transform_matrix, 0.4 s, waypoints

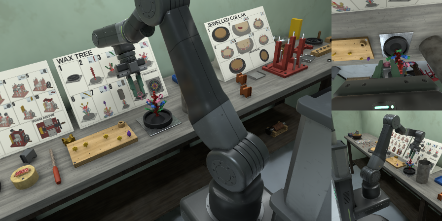R 526 73 135, -42 -1 -91, 4 -100 -1, 20. Base. Camera -280 338 584, 76 -35 -54, -47 -88 -10
matrix: 0.905 0.042 -0.424 0.526 0.041 -0.999 -0.012 0.073 -0.424 -0.006 -0.905 0.135; gripper: 0.020
base: 0.000 0.000 0.000

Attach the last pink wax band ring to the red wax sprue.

matrix: 0.867 0.022 -0.498 0.525 0.018 -1.000 -0.012 0.030 -0.498 0.001 -0.867 0.130; gripper: 0.000
